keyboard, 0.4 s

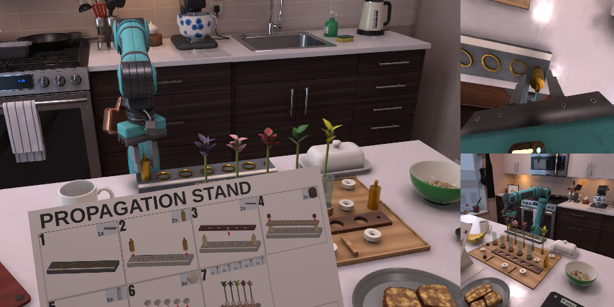R -220 518 1053, 0 100 0, -78 0 -63, 35. Camera 582, 0 42 91, 100 1 0

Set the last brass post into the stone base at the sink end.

> d1 r8 z2
